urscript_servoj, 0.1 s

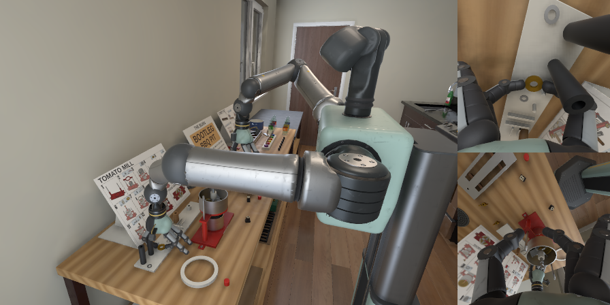R joints 137 49 -125 127 -74 25 11, 430 -250 254, 0 1 -100, -87 49 1, 30, tips 0 -25 145, 23 101 131, 0 22 146, -23 101 131. L joints 92 6 -125 61 -60 18 -15, 632 87 8, 0 0 -100, 96 26 0, 25, tips 0 22 129, 23 -100 132, 0 -21 130, -23 -102 129. Torso joints 811. Base. Camera 154 705 676, 31 -88 -36, -94 -33 1
servoj([2.3907, 0.8484, -2.1894, 2.2095, -1.2857, 0.4332, 0.1959]) # right
rq_move(195) # right
set_thumb([0.000, -0.025, 0.145]) # right
set_index([0.023, 0.101, 0.131]) # right
set_middle([0.000, 0.022, 0.146]) # right
set_ring([-0.023, 0.101, 0.131]) # right
servoj([1.6123, 0.1000, -2.1859, 1.0628, -1.0385, 0.3120, -0.2672]) # left
rq_move(204) # left
set_thumb([0.000, 0.022, 0.129]) # left
set_index([0.023, -0.100, 0.132]) # left
set_middle([0.000, -0.021, 0.130]) # left
set_ring([-0.023, -0.102, 0.129]) # left
set_torso([0.811])
set_base([0.000, 0.000, 0.0000])

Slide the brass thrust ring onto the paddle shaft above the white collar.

rq_move(194) # right
set_index([0.023, 0.104, 0.128]) # right
set_middle([0.000, 0.023, 0.146]) # right
set_ring([-0.023, 0.104, 0.128]) # right
servoj([1.6123, 0.1001, -2.1854, 1.0637, -1.0386, 0.3117, -0.2670]) # left
rq_move(217) # left
set_thumb([0.000, 0.019, 0.127]) # left
set_index([0.023, -0.099, 0.133]) # left
set_middle([0.000, -0.014, 0.127]) # left
set_ring([-0.023, -0.098, 0.132]) # left
set_base([0.000, 0.000, 0.0001])
